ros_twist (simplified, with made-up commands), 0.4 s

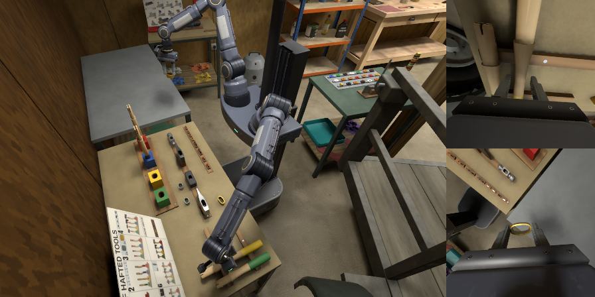R 374 -428 1083, 12 12 -99, 71 -71 0, 46. L 484 577 762, -28 0 -96, 0 -100 0, 42. Base. Camera 622 800 1746, -30 -60 -74, -89 45 -1

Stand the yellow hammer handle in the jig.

right_twist: {linear: {x: 0.000, y: 0.000, z: 0.000}, angular: {x: 0.00, y: 0.00, z: 0.00}}
right_gripper: {position: 0.036}
left_twist: {linear: {x: 0.000, y: 0.001, z: -0.036}, angular: {x: 0.00, y: 0.00, z: 0.00}}
left_gripper: {position: 0.042}
cmd_vel: {linear: {x: 0.000, y: 0.000}, angular: {z: 0.000}}
